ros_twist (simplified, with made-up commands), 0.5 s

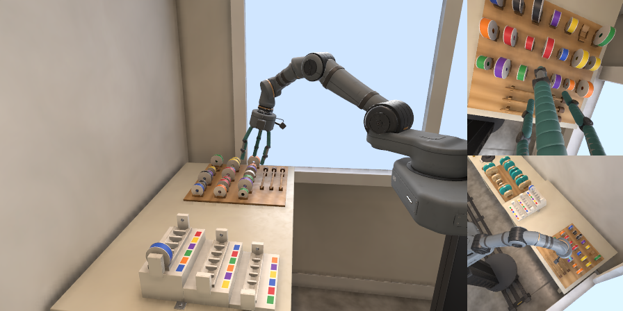R 605 -407 106, 24 1 -97, 84 -50 20, 82. Base. Camera 432 867 556, 19 -93 -32, -98 -19 -3

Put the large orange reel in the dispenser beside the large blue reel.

twist: {linear: {x: 0.000, y: 0.000, z: 0.000}, angular: {x: 0.00, y: 0.00, z: 0.00}}
gripper: {position: 0.082}
cmd_vel: {linear: {x: 0.003, y: -0.246}, angular: {z: 0.003}}
